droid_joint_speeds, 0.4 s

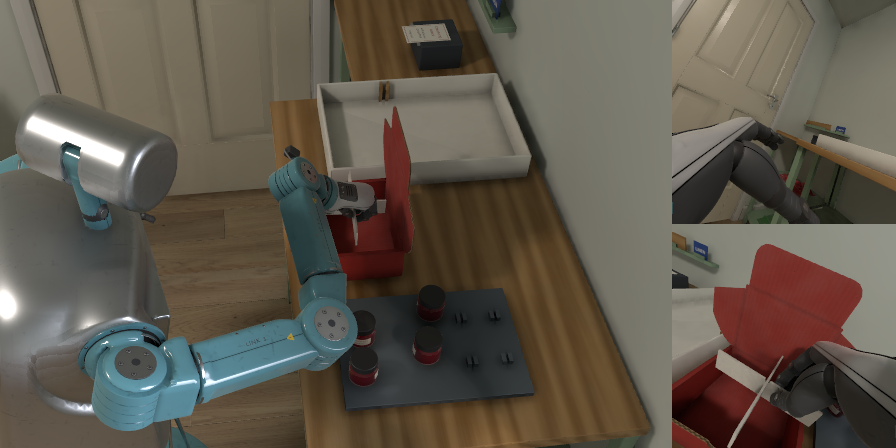R joints 86 -3 -73 88 27 -94 98, 574 111 922, 16 31 -94, 96 -27 7, 0, tips 16 39 124, 22 53 125, 5 52 126. L joints -51 21 20 96 35 53 68, 229 480 747, 95 -25 -21, -32 -85 -41, 96, tips 15 12 123, 21 -106 124, 4 -106 125. Torso joints 204. Base. Camera 139 -880 2049, 25 63 -73, 93 -36 1

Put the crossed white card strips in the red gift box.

[0.10, -0.08, -0.10, -0.22, 0.08, 0.15, 0.02, 1.00, 0.000, 0.000, 0.000, 0.000, 0.000, 0.000, 0.000, 0.000, 0.000, 0.00, 0.00, 0.00, 0.00, 0.00, 0.00, 0.00, 0.00, 0.000, 0.000, 0.000, 0.000, 0.000, 0.000, 0.000, 0.000, 0.000, -0.001, 0.000, 0.000, 0.000]
